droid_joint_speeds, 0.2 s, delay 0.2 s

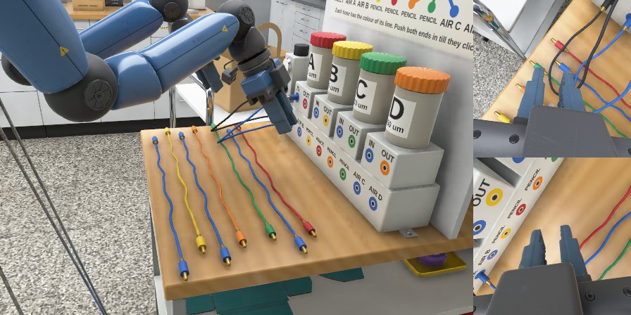R joints -32 23 85 -26 -90 74, 598 -4 114, 47 -22 -86, -68 -71 -19, 21. L joints -9 -3 123 -19 -93 32, 494 220 133, 47 25 -85, 47 -88 0, 21. Torso joints 777. Base. Camera 286 -693 415, 26 85 -46, 96 -27 5

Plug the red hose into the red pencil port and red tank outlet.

[0.20, 0.00, -0.14, -0.15, -0.25, 0.34, 0.78, -0.29, 0.42, -0.55, -0.36, -0.28, 0.85, 0.78, 0.000, 0.000, 0.000, 0.00]
